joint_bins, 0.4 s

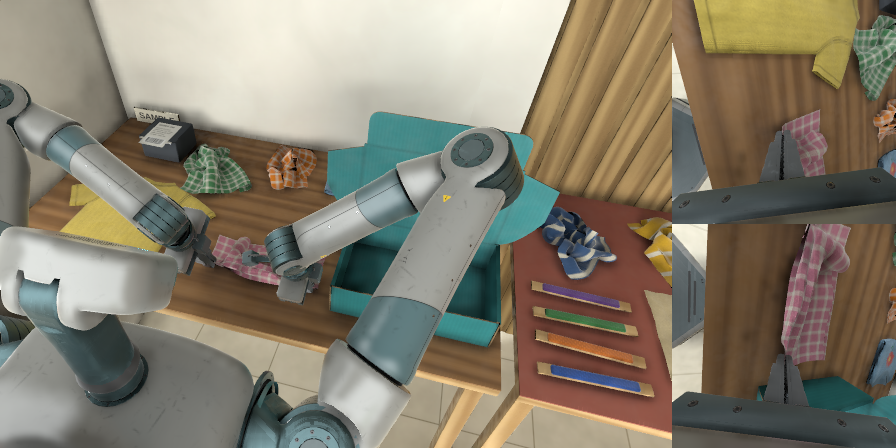R joints 123 23 -121 143 -109 68 32, 465 -106 31, 42 0 -91, 91 0 42, 2. L joints 116 32 -113 144 72 -76 24, 471 135 36, 41 0 -91, 91 0 41, 2. Torso joints 531. Base. Camera -126 -287 840, 70 15 -70, 24 -97 3

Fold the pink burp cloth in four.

128 131 127 118 157 114 104 4 124 130 129 120 152 137 111 2 128 128 128 128
